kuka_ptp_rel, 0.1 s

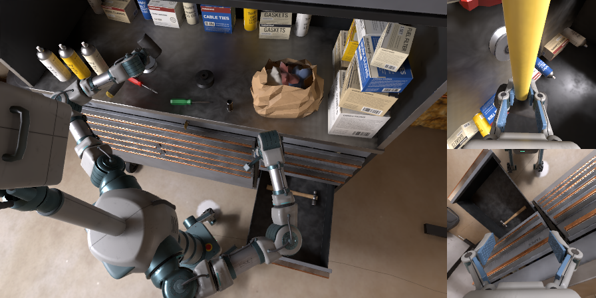R joints 77 18 -65 86 75 -109 63, 519 -55 1110, 0 0 -100, 0 100 0, 96. L joints 49 96 -33 115 43 -91 21, 415 650 1278, 41 74 -54, -28 66 70, 22. Torso joints 467. Base. Camera 201 -315 2127, 21 38 -90, 78 -62 -8

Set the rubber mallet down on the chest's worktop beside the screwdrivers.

R: PTP_REL {A1 0.00, A2 0.02, A3 0.01, A4 0.07, A5 0.01, A6 -0.01, A7 0.05}
L: PTP_REL {A1 0.68, A2 -1.04, A3 0.74, A4 -0.73, A5 2.63, A6 -0.29, A7 1.67}
L: GRIP(0.0)
